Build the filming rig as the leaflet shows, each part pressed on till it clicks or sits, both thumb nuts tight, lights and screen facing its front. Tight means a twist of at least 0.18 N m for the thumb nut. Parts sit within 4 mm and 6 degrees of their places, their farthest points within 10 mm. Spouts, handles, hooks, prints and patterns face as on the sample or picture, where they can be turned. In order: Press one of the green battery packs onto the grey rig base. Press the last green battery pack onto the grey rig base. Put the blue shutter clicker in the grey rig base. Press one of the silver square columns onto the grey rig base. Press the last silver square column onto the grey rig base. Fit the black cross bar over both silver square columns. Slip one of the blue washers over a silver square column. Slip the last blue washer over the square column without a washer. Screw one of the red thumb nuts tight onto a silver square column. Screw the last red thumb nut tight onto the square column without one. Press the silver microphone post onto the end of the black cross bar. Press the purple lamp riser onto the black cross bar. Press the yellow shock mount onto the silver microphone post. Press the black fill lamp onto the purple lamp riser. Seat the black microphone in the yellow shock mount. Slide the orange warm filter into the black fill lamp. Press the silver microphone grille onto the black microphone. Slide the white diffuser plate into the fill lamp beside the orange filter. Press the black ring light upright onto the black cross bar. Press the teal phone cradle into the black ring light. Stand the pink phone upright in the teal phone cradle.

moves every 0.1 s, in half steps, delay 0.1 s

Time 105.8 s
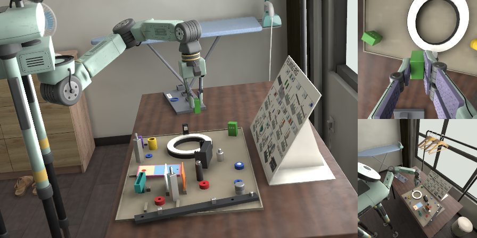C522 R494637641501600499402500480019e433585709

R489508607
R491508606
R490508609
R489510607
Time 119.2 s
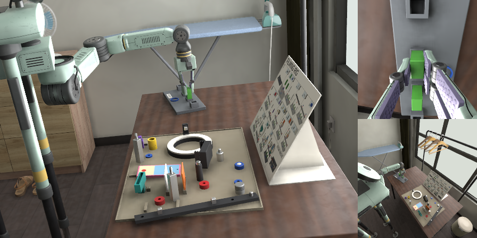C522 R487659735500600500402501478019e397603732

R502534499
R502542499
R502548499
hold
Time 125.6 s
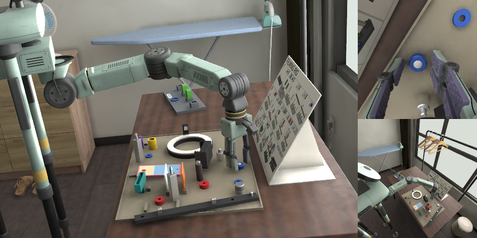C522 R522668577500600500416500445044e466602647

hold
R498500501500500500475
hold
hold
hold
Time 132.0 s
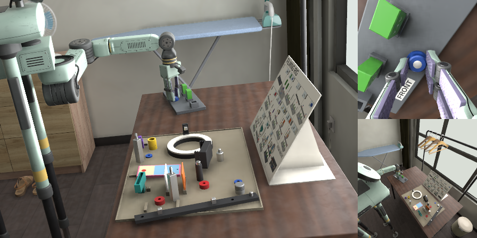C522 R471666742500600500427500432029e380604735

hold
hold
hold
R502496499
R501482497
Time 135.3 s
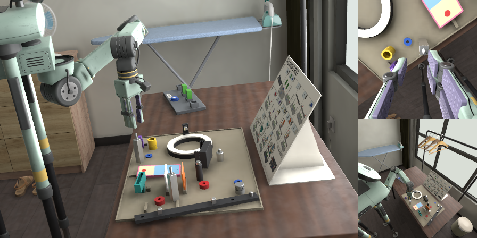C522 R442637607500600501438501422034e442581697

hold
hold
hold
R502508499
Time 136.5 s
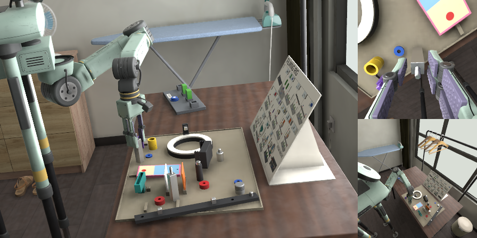C522 R442654605500600500438500422034e447586695

R500502500
R500500500500500500476
hold
hold
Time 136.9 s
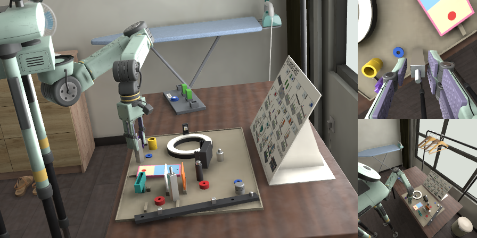C522 R442655605500600500438500422033e447586695

hold
hold
hold
hold
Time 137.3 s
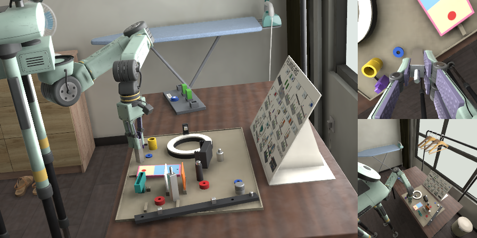C522 R442655605500600500438500422019e447586695

hold
hold
hold
R501484502
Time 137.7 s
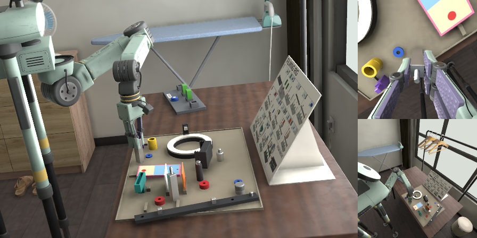C522 R442655605500600500438500422019e447586695

R502464510500498500500
R507448534500494500500
R513440561500490500500
R519444583500488500500e432508575
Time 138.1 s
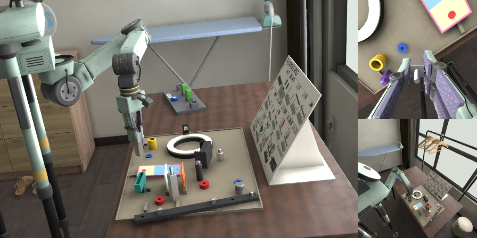C522 R443648608500600500439500421019e443584698

R521454595501486502500
R521466599503486501500
R522474603503484501500
R524478607502484499500
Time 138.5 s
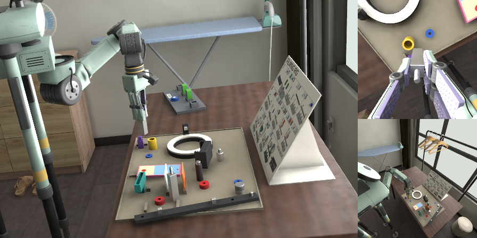C522 R447638628500600499447499415019e426587715

R524480607502484499500e406508551
R524484607503484501500e405490536
R524486607502484499500e415500528
R523490605502484499500e415496524
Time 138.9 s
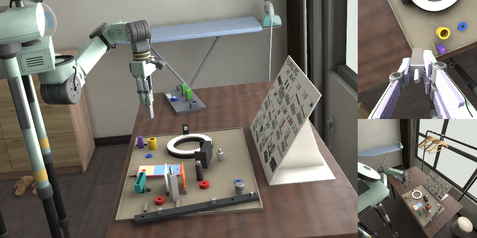C522 R452633651500600500458499409019e405589727

R522492609502484499500e418486514
R522492609502484499500e435492508
R524492608500482500500
R524496607500484500500e456494502
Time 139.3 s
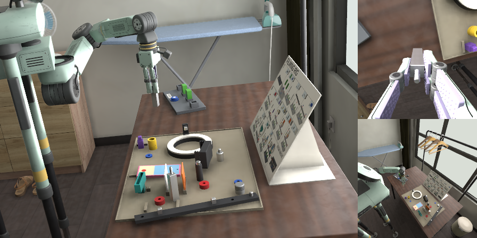C522 R457631675500600500470500405019e388589731

R524496608502484499500e457476495
R524496608504484499500e469484497
R524498607502484499500
R524502607502484499500
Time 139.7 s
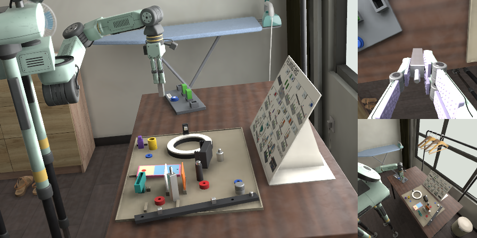C522 R462630699500600500482499402019e379587731

R524504608502482499500
R524504608502482499500
R525504604502484499500
R524506607502484499500
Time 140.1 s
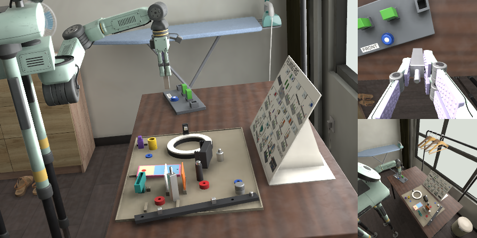C522 R467630722500600499495499400019e379589732

R525508606502484499500
R525512606502484499500
R525514604502484499500
R525518606504484499500
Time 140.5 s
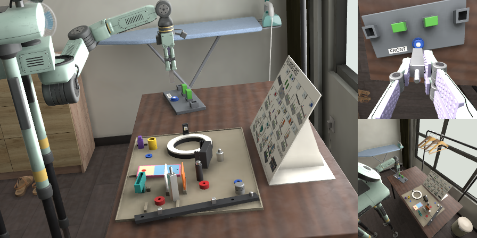C522 R472632746500600499507499400019e385591732

R527524603504486499500
R523530594502486499500
R521536582502488499500
R515538550504492500500
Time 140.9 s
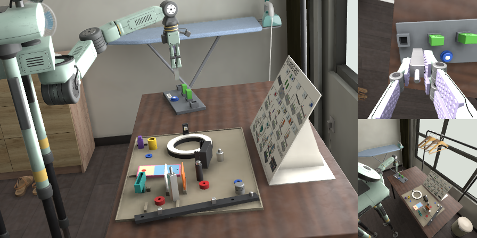C522 R476637768500600499519499402019e396594731

R508534521
R506520504502500499500
hold
R502500499
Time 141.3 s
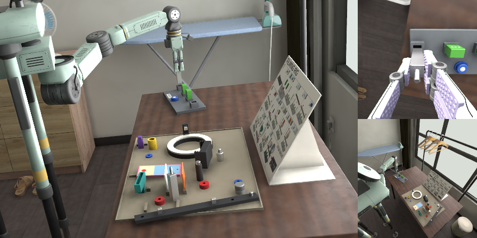C522 R478644776500600500522500402019e401597730

hold
R502502499
R502508499
R503516501
R503520501500498500500
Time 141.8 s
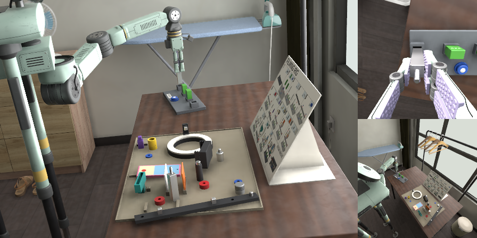C522 R478645775500600500522500402019e401598730

R500520500
R500520500
R500526500
R500526500
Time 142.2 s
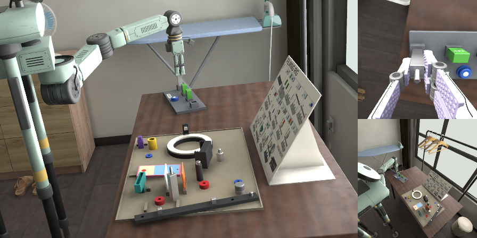C522 R478649776500600500523500403019e401600731

R500526500
R500526500
R500534500
R503536501
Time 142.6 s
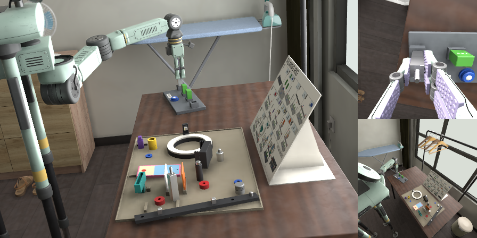C522 R478652776500600501523501403019e400602731

hold
hold
R500518500
R500502500500500500500
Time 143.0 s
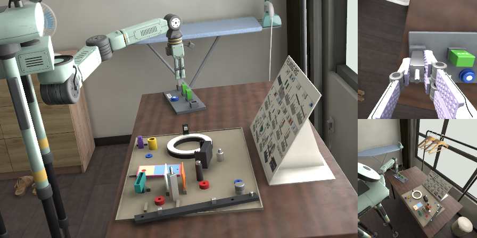C522 R478652776501600501523501403019e400602731

R500496500
R502494499
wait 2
R500494500500500500511
hold
